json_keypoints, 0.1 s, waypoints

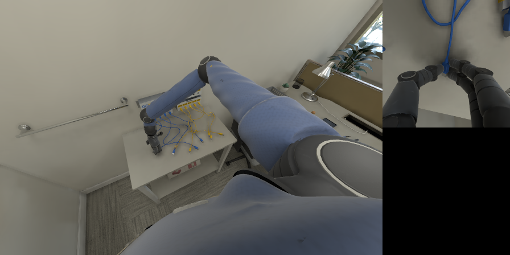R 694 -9 25, -2 10 -99, -96 -28 -1, 9, tips 0 -17 175, 15 16 177, -15 14 177. Base. Head -27 51. Camera 125 -39 921, 56 -28 -78, -45 -89 0
{"arm": {"points": [695.6, -21.3, 144.4, 707.6, -4.9, 25.3, 680.0, -13.1, 24.8], "thumb": [0.0, -16.7, 175.0], "index": [15.2, 15.6, 177.3], "middle": [-15.2, 13.6, 177.1]}, "base": [0.0, 0.0, 0.000], "head": [-0.470, 0.889]}

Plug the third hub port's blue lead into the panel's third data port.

{"arm": {"points": [694.1, -21.7, 140.4, 710.4, -4.1, 21.3, 673.9, -14.9, 20.8], "thumb": [0.0, -21.1, 175.0], "index": [15.2, 20.0, 176.9], "middle": [-15.2, 18.8, 177.0]}, "base": [-0.1, -0.1, -0.001]}
